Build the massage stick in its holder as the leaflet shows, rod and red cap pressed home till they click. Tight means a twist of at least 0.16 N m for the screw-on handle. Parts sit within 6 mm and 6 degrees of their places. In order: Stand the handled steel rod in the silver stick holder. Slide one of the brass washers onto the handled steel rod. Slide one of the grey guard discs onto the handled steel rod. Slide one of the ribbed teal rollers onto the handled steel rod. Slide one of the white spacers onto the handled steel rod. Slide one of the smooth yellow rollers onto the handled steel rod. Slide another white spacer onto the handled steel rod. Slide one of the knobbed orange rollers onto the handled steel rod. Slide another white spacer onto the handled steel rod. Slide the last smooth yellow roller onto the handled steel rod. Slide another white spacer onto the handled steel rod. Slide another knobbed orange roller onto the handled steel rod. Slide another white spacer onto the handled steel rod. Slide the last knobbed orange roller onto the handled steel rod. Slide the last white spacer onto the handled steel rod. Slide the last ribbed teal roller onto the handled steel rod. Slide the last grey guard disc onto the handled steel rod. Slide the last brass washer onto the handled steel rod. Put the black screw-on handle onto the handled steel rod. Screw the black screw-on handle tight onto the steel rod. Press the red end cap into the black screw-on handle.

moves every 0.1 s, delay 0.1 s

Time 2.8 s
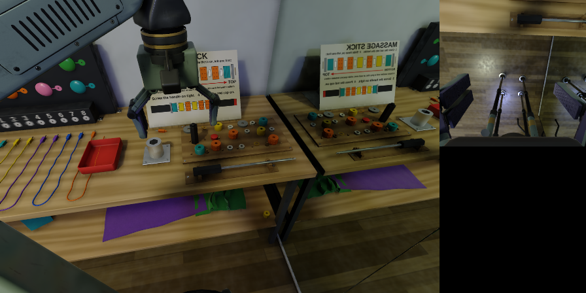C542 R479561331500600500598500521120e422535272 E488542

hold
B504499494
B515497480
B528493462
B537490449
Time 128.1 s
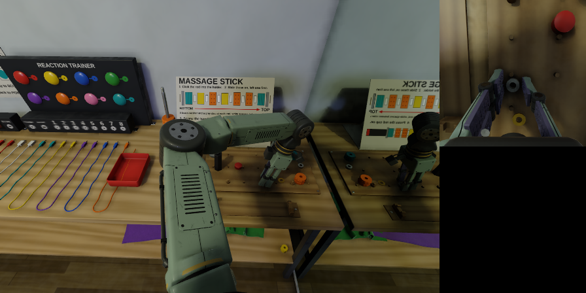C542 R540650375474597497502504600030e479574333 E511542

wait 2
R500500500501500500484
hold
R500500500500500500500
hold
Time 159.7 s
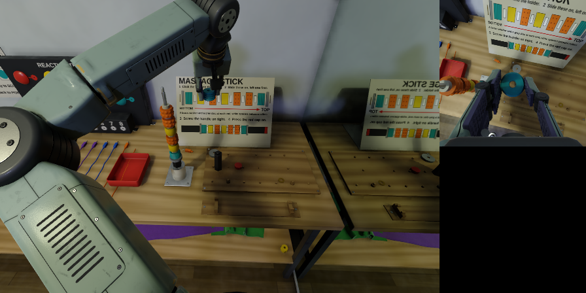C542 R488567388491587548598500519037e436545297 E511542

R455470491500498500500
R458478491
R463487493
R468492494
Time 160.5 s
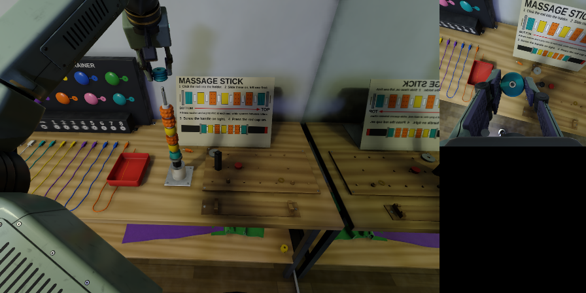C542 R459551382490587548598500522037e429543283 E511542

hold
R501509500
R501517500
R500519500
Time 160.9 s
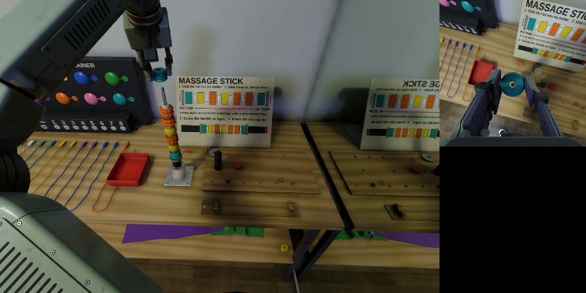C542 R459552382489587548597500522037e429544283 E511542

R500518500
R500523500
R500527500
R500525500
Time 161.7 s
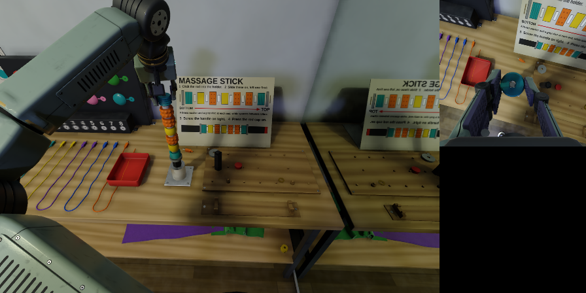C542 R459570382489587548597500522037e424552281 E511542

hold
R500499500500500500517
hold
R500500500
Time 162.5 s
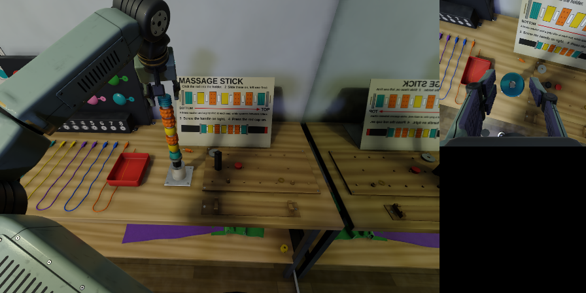C542 R459570382489587548597500522054e424552281 E511542

R506495472
R513497461500499500500
R522503461499497500500
R532514476497493499500
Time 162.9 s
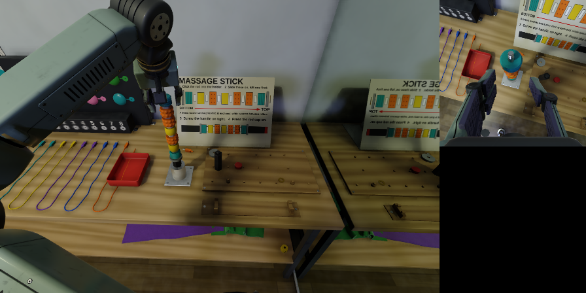C542 R464569370488587548597500523054e422552275 E511542

R542527495495488499500e513492526
R542536516494485499500
R534538532495484499500
R525538540496484498500
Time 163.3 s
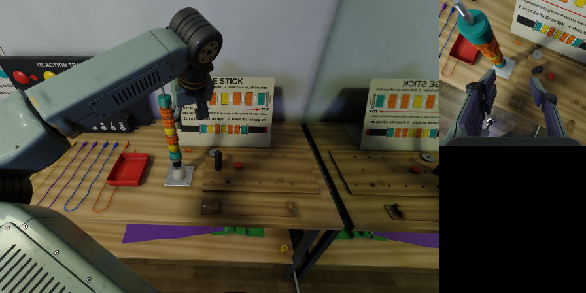C542 R480581371481590539591501541054e427549283 E511542

R518541543496485498500
R513547543496485498500
R509552538496485497500
R507555535497484497500
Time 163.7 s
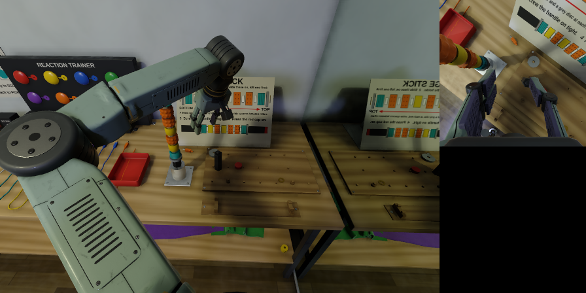C542 R487599389476593528579502561054e439552304 E511542

R506557534497484497500e525532532
R506558534497484497500e528535531
R506559534496482496500e533536530
R506554530497485497500e532531524
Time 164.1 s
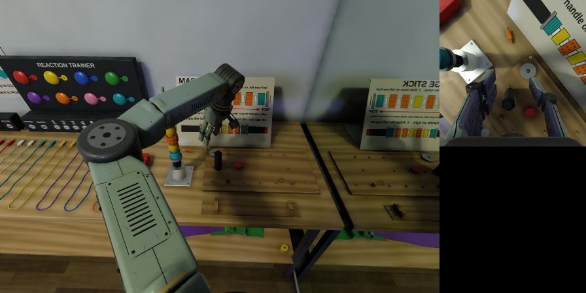C542 R490624403475596516562503578054e451565318 E511542

R507549525499490498500e529529520
R505533516
R502515507
hold
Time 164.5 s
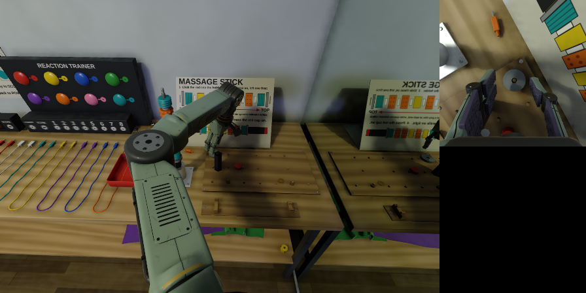C542 R492642412476596510552504585054e463577327 E511542

hold
hold
R500507501
R500515501
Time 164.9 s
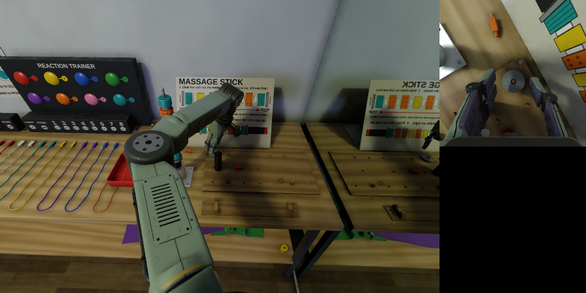C542 R492642413476596511552503585054e463577327 E511542

R500518500
R499515500
R499511500
R500508500
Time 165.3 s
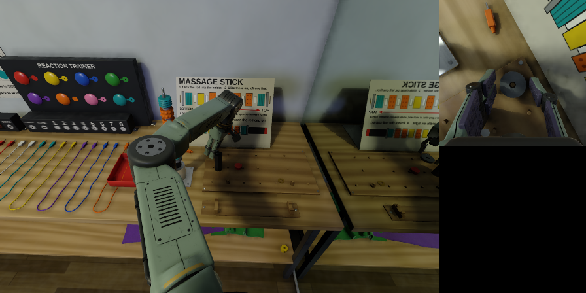C542 R492649413476596511552504585054e463581327 E511542

R500505500
hold
hold
R500500500500500500484
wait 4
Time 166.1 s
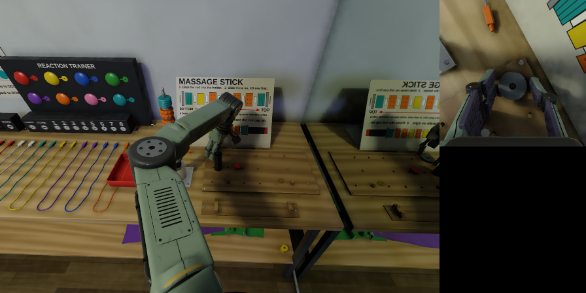C542 R492651413476596511552503585054e464582327 E511542

hold
hold
hold
hold
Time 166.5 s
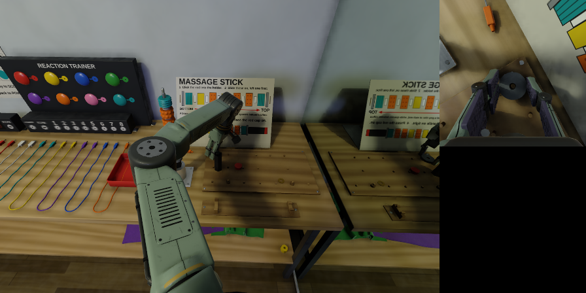C542 R492650413476596511552504585043e464582327 E511542

hold
R500491501
R500475501
R500456500
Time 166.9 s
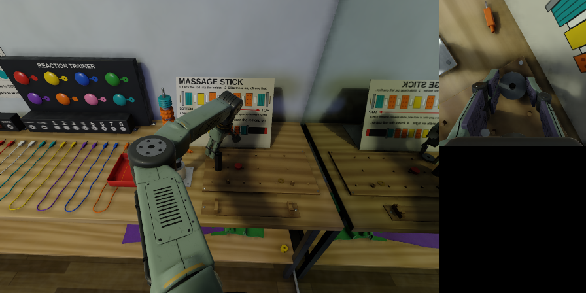C542 R492648413476596511552503585042e463581327 E511542

R500444499
R499439499
R497439498499502500500
R494438496500507500500
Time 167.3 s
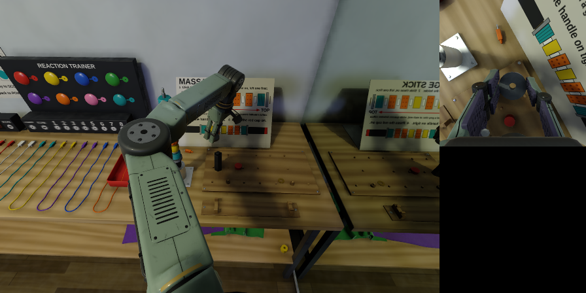C542 R492624413476596511553503585042e463570326 E511542

R491438492501513500500
R489439490501517500500e486474485
R487439490501519501500
R487440489500519501500
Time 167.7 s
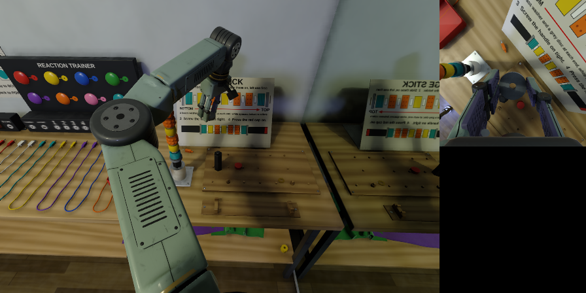C542 R488597409479596517569502572042e459556321 E511542

R488440489500518500500
R487440489501518500500
R486442489501518501500
R484449487501516501500
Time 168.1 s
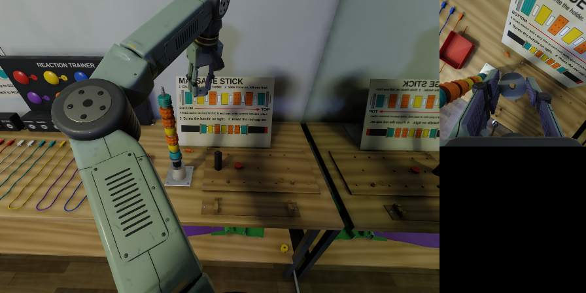C542 R482571404484596524586502551042e455545314 E511542

R482462484501513500500
R477477480501510500500
R474489477500508500500
R472496476500507500500
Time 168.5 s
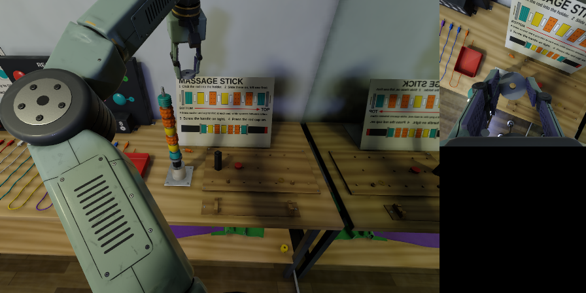C542 R474556396488595528594502534042e450538306 E511542

R471498475500507500500
R472498476500506500500
R476498479499505500500
R484499486499504500500
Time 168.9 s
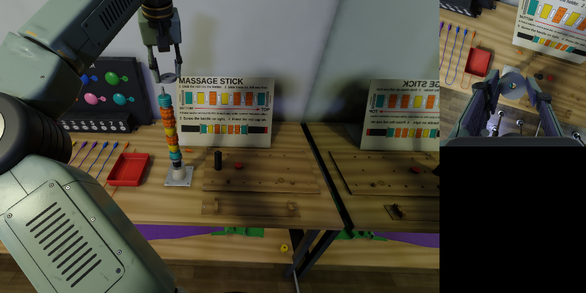C542 R462555386491595530597501525042e439539295 E511542

R494499494
R499500499
hold
hold
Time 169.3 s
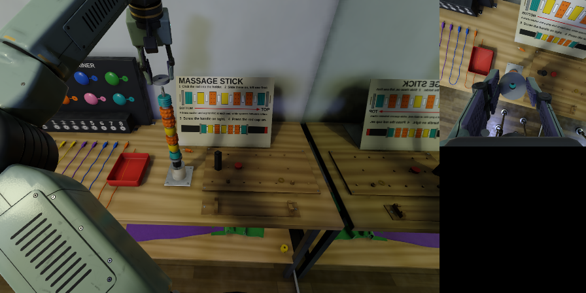C542 R459554383492595530598502522042e436540291 E511542

R500507500
R500514500
R500518500
R500517500
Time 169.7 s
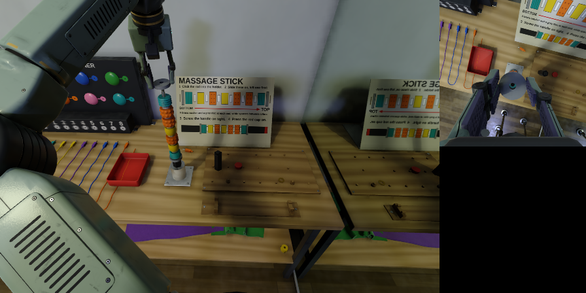C542 R459558383492595530597502522042e435541291 E511542

R500516500497500499500
R500514501495500499500
R500508501496500499500
hold
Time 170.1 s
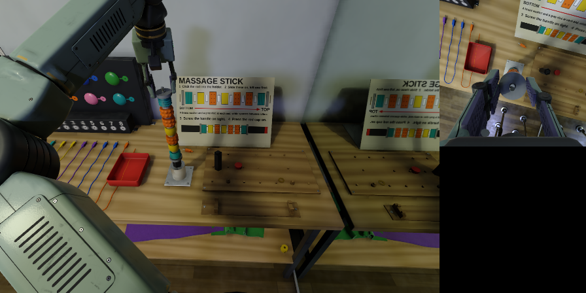C542 R459565384493596525598502522042e433544292 E511542

R500500499
hold
R500500500500500500510
hold
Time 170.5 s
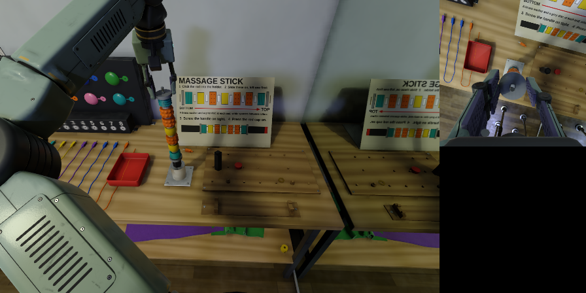C542 R459565383493597525597501522042e434545292 E511542

hold
hold
R501500497
R504497482
